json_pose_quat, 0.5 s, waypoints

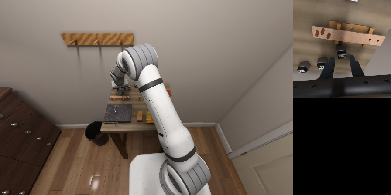R 658 298 47, 34 6 -94, -18 98 0, 35. Camera 2 145 678, 66 -5 -75, -7 -100 0
{"arm": {"position": [0.658, 0.298, 0.047], "rotation": [0.174, -0.091, 0.980, 0.017], "gripper": 0.035}}

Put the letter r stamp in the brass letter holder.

{"arm": {"position": [0.657, 0.299, 0.037]}}
